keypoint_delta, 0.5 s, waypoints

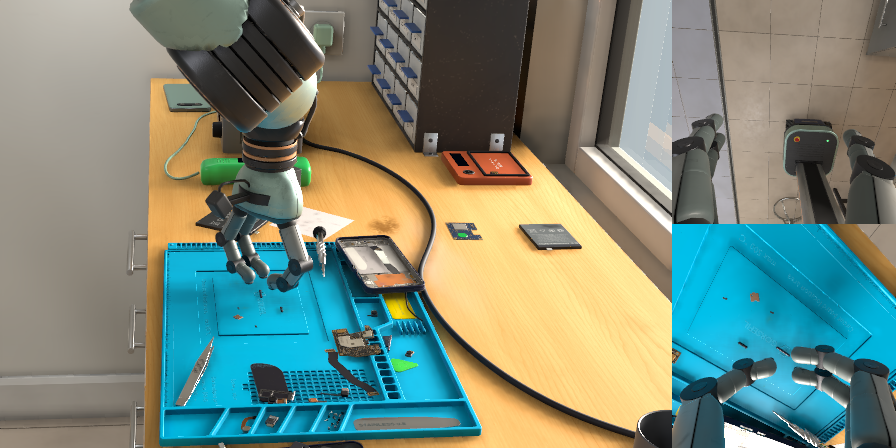R -50 562 1161, 0 100 0, -74 0 67, 14, tips 0 -16 130, 12 15 131, -12 15 131. L -817 436 1240, 0 100 0, 99 0 15, 126, tips 0 75 145, 12 -74 147, -12 -74 147. Camera 577, 2 38 92, 100 -6 0

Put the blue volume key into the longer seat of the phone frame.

R499514501499499501505500495t500500500i500500500m500500500 L500500500500499500500500500
